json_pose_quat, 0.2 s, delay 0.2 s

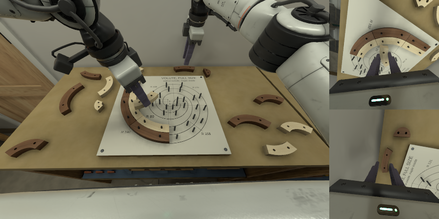R 693 -133 67, 20 5 -98, -98 1 -20, 38. L 398 60 89, 14 -21 -97, 83 56 0, 28. Base. Head -2 53. Camera 144 -3 366, 60 -2 -80, -4 -100 0
{"right": {"position": [0.693, -0.133, 0.067], "rotation": [0.089, -0.702, 0.705, -0.052], "gripper": 0.038}, "left": {"position": [0.398, 0.060, 0.089], "rotation": [0.114, 0.468, 0.875, -0.059], "gripper": 0.028}, "base": [0.000, 0.000, 0.000], "head": [-0.035, 0.924]}

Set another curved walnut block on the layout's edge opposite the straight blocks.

{"right": {"position": [0.698, -0.135, 0.058], "rotation": [0.092, -0.695, 0.711, -0.059]}, "left": {"position": [0.333, -0.038, 0.086], "rotation": [0.105, 0.563, 0.816, -0.073], "gripper": 0.017}}
